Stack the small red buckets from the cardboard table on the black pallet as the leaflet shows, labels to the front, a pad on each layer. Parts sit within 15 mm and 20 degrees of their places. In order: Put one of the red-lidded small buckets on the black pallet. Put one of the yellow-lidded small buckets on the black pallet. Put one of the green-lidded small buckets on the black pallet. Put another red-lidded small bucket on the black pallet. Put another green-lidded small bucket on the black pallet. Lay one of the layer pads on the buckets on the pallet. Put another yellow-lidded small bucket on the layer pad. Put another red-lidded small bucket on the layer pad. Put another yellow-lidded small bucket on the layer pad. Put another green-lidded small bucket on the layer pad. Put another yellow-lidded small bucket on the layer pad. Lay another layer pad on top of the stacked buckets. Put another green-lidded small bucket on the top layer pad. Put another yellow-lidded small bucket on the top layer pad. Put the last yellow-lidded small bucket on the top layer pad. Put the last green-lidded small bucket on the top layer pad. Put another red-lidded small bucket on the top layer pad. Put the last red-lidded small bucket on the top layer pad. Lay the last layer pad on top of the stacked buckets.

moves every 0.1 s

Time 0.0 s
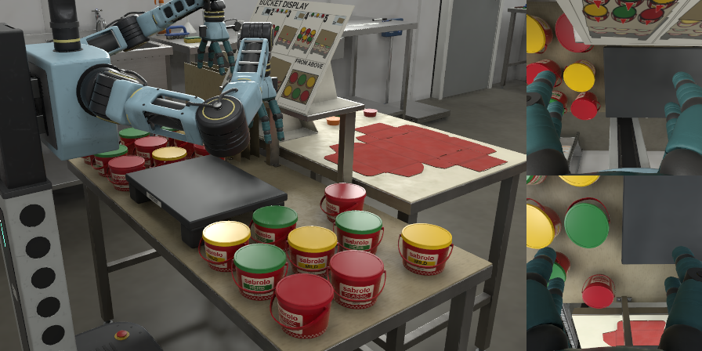C522 R496599571500600500442500581112t519434631i519566631m481566631r481434631e480576504 L464578666500600500558500418112t519566631i519434631m481434631r481566631e397556685

R499499500 L498500500
R504503494500496500500 L490501503e493499506
R513509484500489500500e491493485 L476504508e478496517
R522516474500483500500e485491477 L459507514e458492528
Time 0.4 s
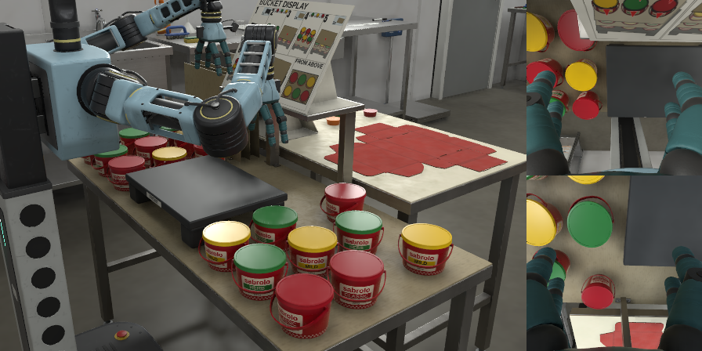C522 R499601568500600500437500577112t519434631i519566631m481566631r481434631e479576502 L461579668500600500558500418112t519566631i519434631m481434631r481566631e395555687

R528520467500478500500 L445509519e445489532
R531522464500476499500 L436511521e433487531
R533523463500475499500 L432512523e428488526
R534523462500475499500 L431513523e428499522
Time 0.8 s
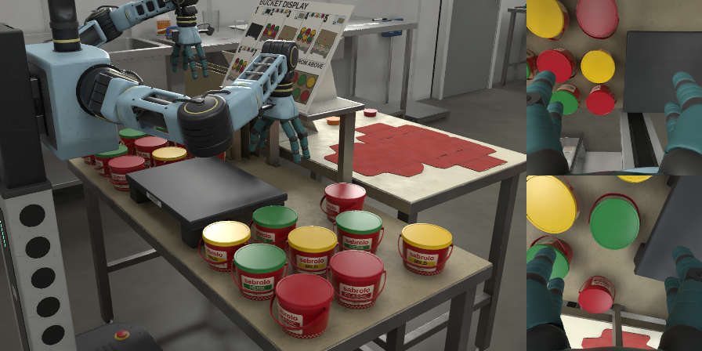C522 R510608557499600501418499557112t519434631i519566631m481566631r481434631e473573494 L441583674501600501558500418112t519566631i519434631m481434631r481566631e374551697

R534523462500475499500 L430513523e430508517
R534523461499475499500 L431513522
R534524461499474499500 L431513523
R534524461499474498500 L431513523
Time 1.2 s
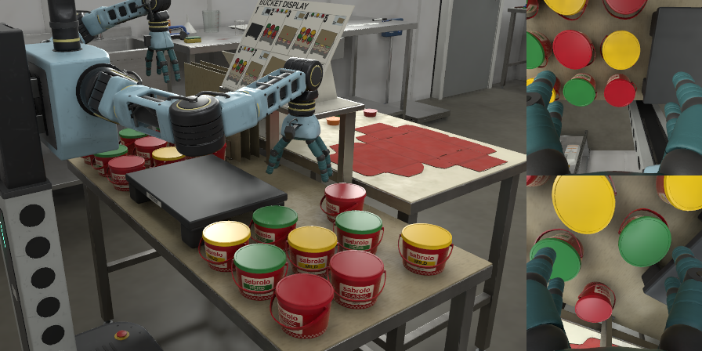C522 R522616545499600500405499531112t519434631i519566631m481566631r481434631e469572490 L418587682501600500558500418112t519566631i519434631m481434631r481566631e351555702

R534524461500474498500 L431513523
R534523462500475498500 L431513522
R534523462500475499500 L431513522
R534524462499475499500 L435512521
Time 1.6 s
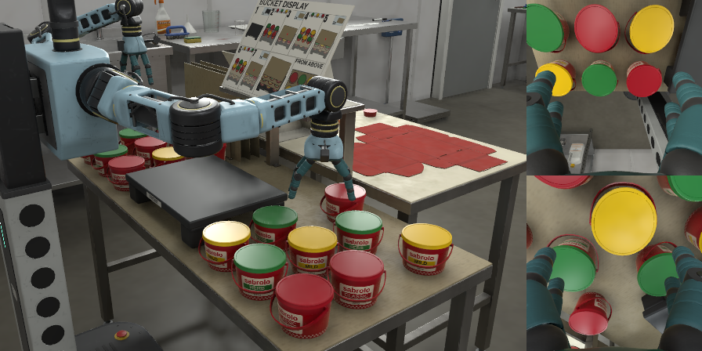C522 R533624532499600501400499503112t519434631i519566631m481566631r481434631e469573490 L396592689501600500558499418112t519566631i519434631m481434631r481566631e327563699

R534524462499475499500 L442511519
R533524463499475499500 L457508514
R532523465499476498500 L475505508
R524518473500482499500
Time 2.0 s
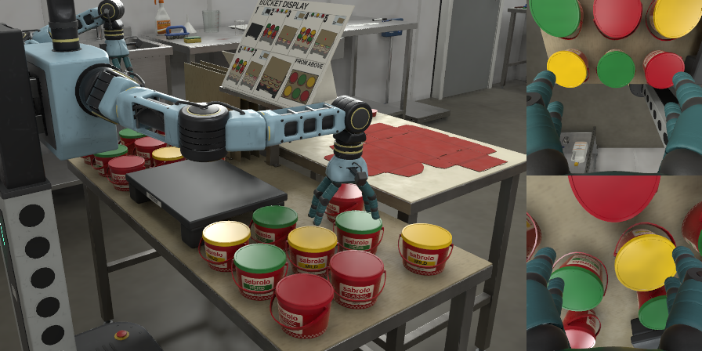C522 R544632520499600500403499475112t519434631i519566631m481566631r481434631e472576494 L383594693501600500558500418112t519566631i519434631m481434631r481566631e313569691

R514511484499489499500
hold
R501500498
hold
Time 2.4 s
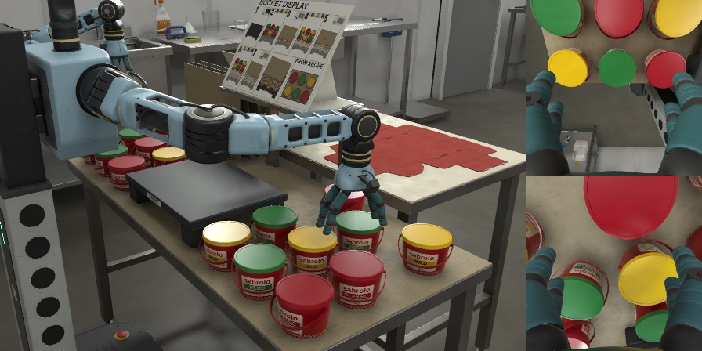C522 R547634517499600500405499469112t519434631i519566631m481566631r481434631e474577495 L383594694500600500558500418112t519566631i519434631m481434631r481566631e312569691

R499499500500500499500
hold
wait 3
R499498500 L498499500
L497499500
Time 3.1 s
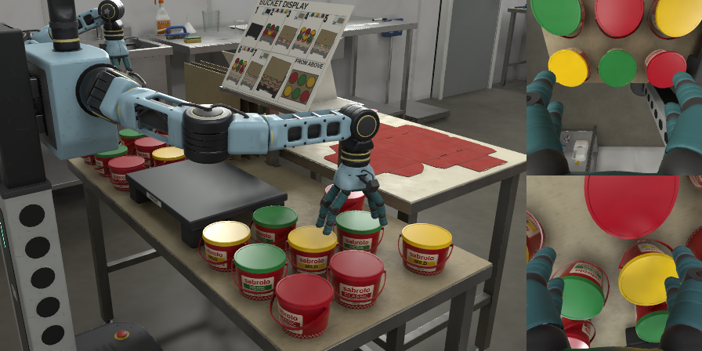C522 R547633517500600500405500469112t519434631i519566631m481566631r481434631e473577495 L383594694500600500558500418112t519566631i519434631m481434631r481566631e312569691

hold
hold
hold
hold
L500500499499500499500
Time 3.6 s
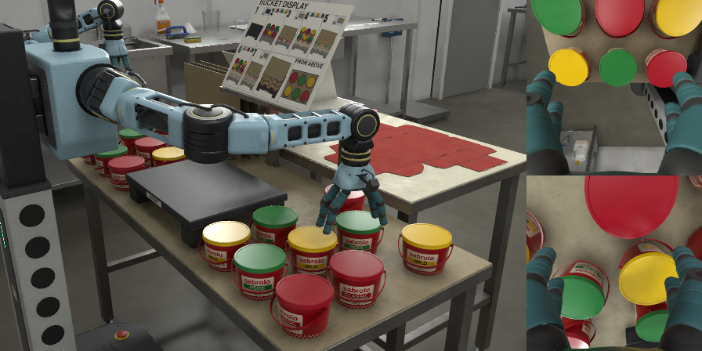C522 R547633517500600500405500469112t519434631i519566631m481566631r481434631e473577495 L382594694500600500558500418112t519566631i519434631m481434631r481566631e312569691

L503501496496499498500
L508503490491498495500
L514504483484495491500
L521502476476492486500
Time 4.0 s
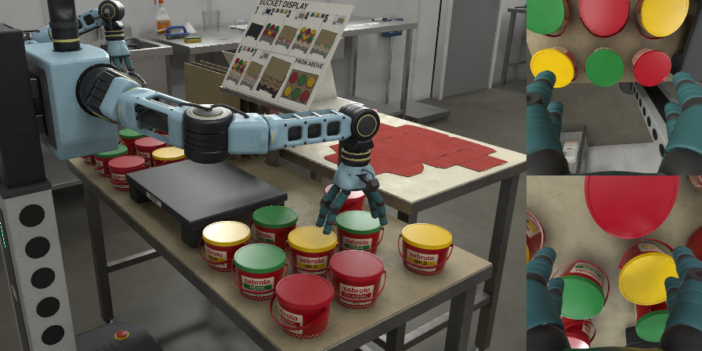C522 R547633517500600500405500469112t519434631i519566631m481566631r481434631e473577495 L386595690506599489560487421112t519566631i519434631m481434631r481566631e312570691

L529498469468488482500
L536490465461483479500
L543479464453476477500
Re500500500 L549467469445469477500e488501490
